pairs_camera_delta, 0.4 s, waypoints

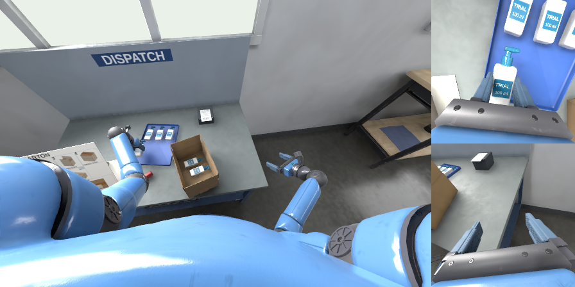R 339 94 816, -46 -27 85, 83 -47 30, 94. L -492 34 926, 0 36 93, 100 -2 1, 43. Base. Camera 877, 0 -53 -85

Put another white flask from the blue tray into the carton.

R: position x=+1 y=+0 z=-1 | L: position x=+114 y=-19 z=-94 rotation rx=+5.8 ry=+7.0 rz=+20.0 grip=-9 | base forward=+0 left=+0 turn_left=+0.0
